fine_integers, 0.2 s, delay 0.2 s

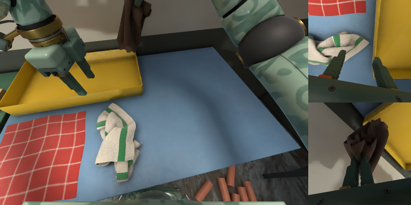R 692 47 1075, 51 38 -77, -85 34 -39, 6. L 445 191 961, -1 -9 -100, 100 -4 0, 55. Base. Camera 210 0 1204, 57 0 -82, 0 -100 0
69199,4748,107522,-14978,19464,-121,588,44502,19097,96054,22224,21306,-1038,5461,0,0,0

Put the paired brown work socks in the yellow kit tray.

69978,12799,104782,-14310,18265,-165,443,44523,19139,96039,22309,21214,-1044,5461,5,-21,1
